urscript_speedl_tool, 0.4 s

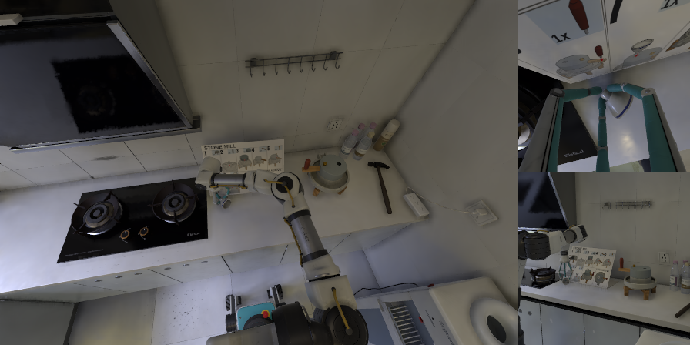R -207 1002 512, 1 100 -1, 77 -2 -64, 14, tips 0 -10 197, 14 5 199, -14 4 199. Base. Camera 1026, 0 82 57, 100 0 0

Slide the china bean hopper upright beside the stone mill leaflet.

speedl(in_tool([0.002, -0.005, 0.014, 0.00, 0.00, 0.00]), a=5)
rq_move(234)
set_thumb([0.000, -0.017, 0.004])
set_index([0.019, 0.009, 0.004])
set_middle([-0.017, 0.011, 0.004])
set_base([0.000, 0.000, 0.000])
